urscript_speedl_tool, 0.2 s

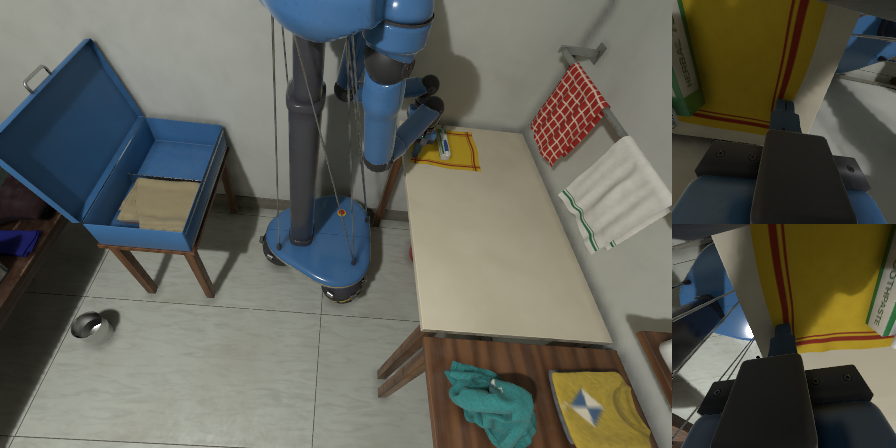R 423 922 1039, 0 100 0, 100 0 -4, 0. L 433 922 1179, 0 100 0, -100 0 4, 1. Base. Camera 1215, 8 81 58, 99 -10 0

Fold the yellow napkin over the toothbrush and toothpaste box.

speedl(in_tool([0.000, 0.000, 0.000, 0.00, 0.00, 0.00]), a=5) # right
rq_move(254) # right
speedl(in_tool([0.001, 0.002, 0.000, 0.00, 0.00, 0.00]), a=5) # left
rq_move(241) # left
set_base([0.000, 0.000, 0.00])
